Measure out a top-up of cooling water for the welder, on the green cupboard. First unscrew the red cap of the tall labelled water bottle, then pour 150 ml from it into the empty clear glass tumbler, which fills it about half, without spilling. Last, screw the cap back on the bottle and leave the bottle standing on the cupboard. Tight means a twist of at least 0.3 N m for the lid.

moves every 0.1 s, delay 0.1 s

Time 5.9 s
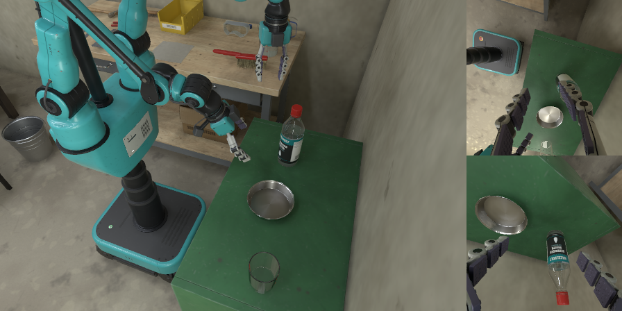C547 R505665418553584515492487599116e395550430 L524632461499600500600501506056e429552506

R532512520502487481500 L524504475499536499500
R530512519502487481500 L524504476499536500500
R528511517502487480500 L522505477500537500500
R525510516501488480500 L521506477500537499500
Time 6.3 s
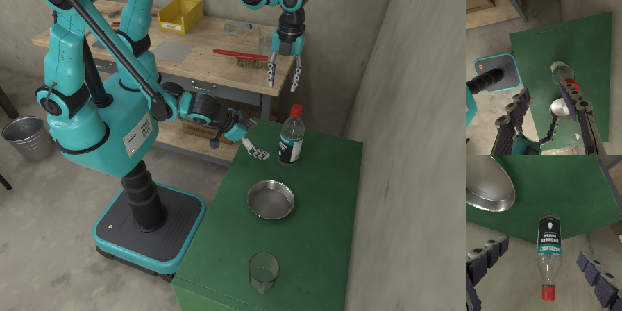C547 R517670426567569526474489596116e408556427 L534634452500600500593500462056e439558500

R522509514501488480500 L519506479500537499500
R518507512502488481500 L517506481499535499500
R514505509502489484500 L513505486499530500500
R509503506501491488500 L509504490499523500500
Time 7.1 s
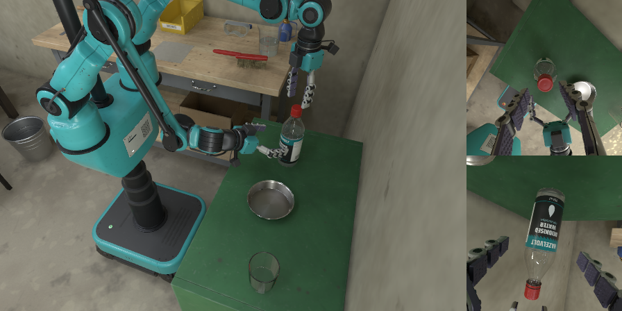C547 R529675433579542545451500587116e427571420 L544638441500600500549500413056e449567493

hold
hold
hold
R499498501 L498497501
R499497501
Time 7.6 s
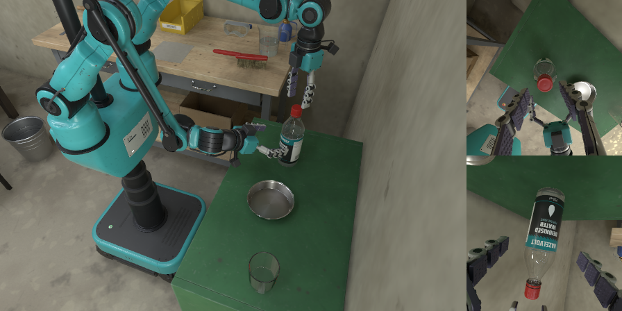C547 R529675433579542545451500587116e427571420 L544638441500600500549500413056e449567493

L498497501
hold
hold
R506503505
R515508509
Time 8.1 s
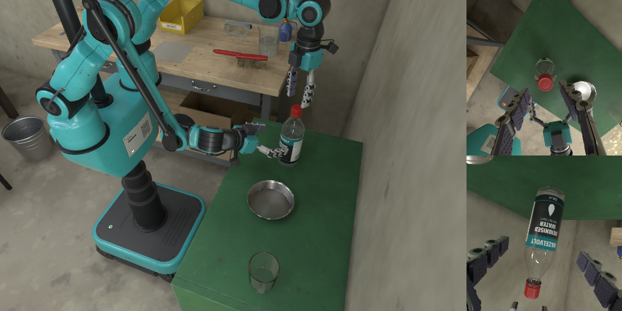C547 R529675433579542545451500587116e427571420 L544638441500600500549500413056e449567493

R528515516
R536520520 L500500501
R538521522 L500505500
R534519520 L500511500
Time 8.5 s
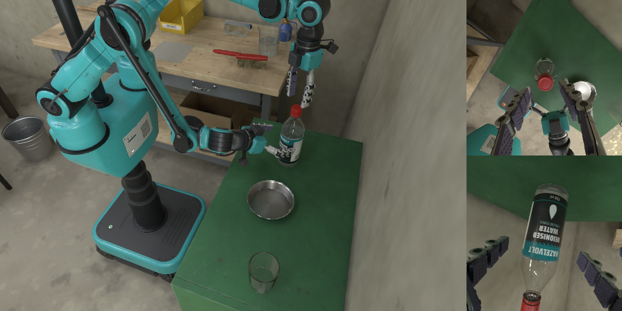C547 R537680437579542545451500587116e433576422 L544638441501600500549500413056e449567493

R523513514 L499519500
R512507508499500499460 L499523500
R504502503499500499460 L499521500
R501499501500500500460 L499515500
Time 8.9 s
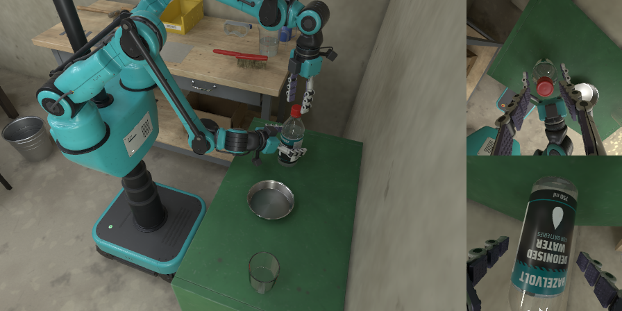C547 R547686443579542545451500587116e439583425 L544644441501600500549500413056e450568493

R500498500500500500460 L499508500
R499498500500500500460
R499498500500500500460
R499498500500500500460 L499499500500500500460
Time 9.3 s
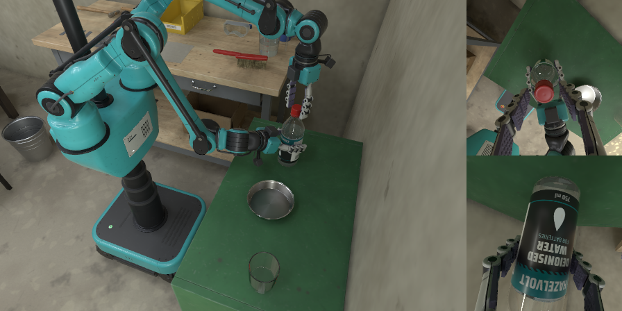C547 R547686443579542545451500587074e439583425 L544648441500600500549500413056e450568492

R499498500500500500490 L499498500500500500460
R499498500500500500490 L499498500500500500460
R499498500500500500490 L499498500500500500460
L498498500500500500490
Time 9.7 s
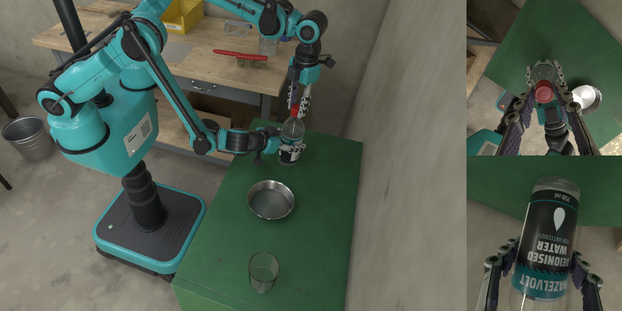C547 R547686443579542545450500587073e439583425 L544648441500600500549500413034e451568492

L498498500500500500490
L498498500500500500490
hold
hold
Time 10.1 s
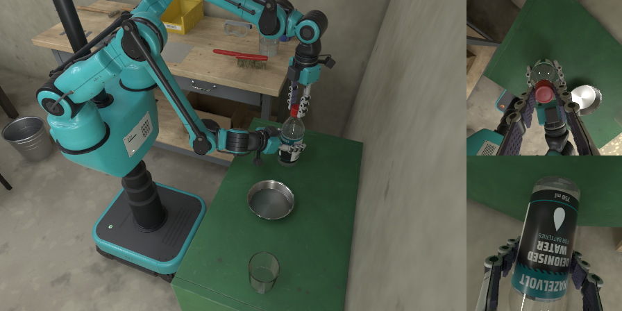C547 R547686443579542545450500587073e439584425 L544648441500600500549500413033e450568492

hold
hold
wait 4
L498498500500492500500
L498498500500481500500
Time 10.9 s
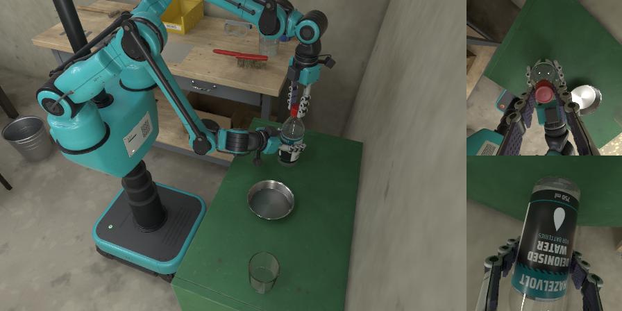C547 R547686443579542545451500587073e439583425 L544648441500600500549500413033e450568492

L499497500499463500500
L499497500499448500500
L499497500499439500500
L499497500500436500500
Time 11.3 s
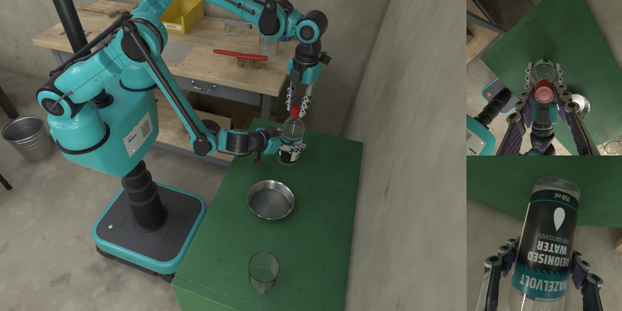C547 R547686443578542546449500586073e439584424 L544648441500600500577500436033e450568492

L499497500500436500500
L499497500500436500500
L499497500499436500500
L499497500499436500500
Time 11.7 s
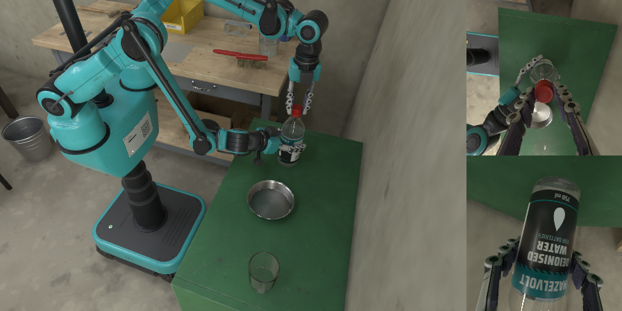C547 R547686443579542545450500587073e439583425 L544648441500600500598500518033e451569492

L499497500500436500500
L499497500500437500500
L498497501500437500500
L498497501499436499500
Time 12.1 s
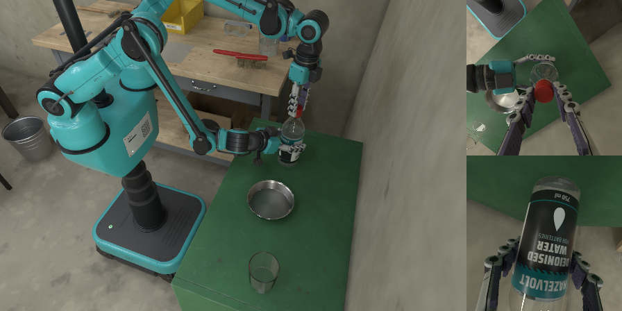C547 R547686443579542545450500587073e439583425 L544648441500600500565500576033e451569492

L498497501500436499500
L499497501500436500500
L499497500500437500500
L499497501500437500500
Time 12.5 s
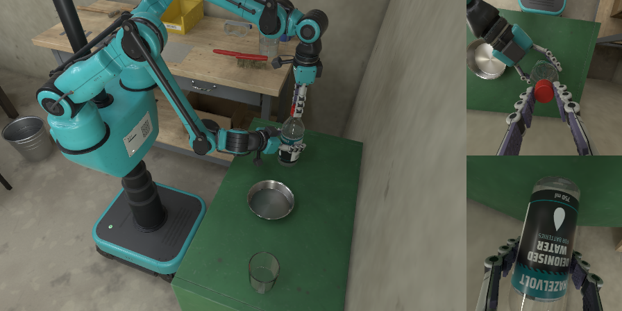C547 R547686443579542545450500587073e439584425 L544648441500600500492500600033e451569492

L498497501500436500500
L498497501500436500500
L498497501500436500500
L498497500500436500500
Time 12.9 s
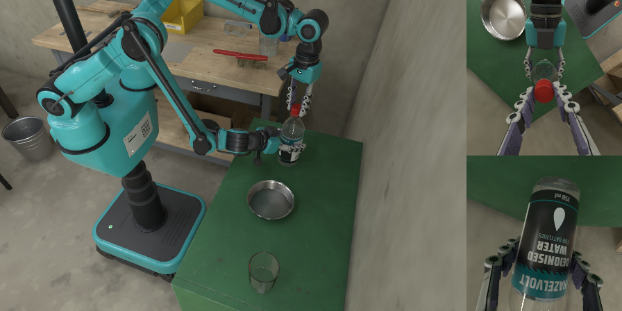C547 R547686443579542545450500587073e439583425 L544648441500600500424500566033e451568492

L498497500500436500500
L498497500500437500500
L498497500500437500500
L498497500500439500500
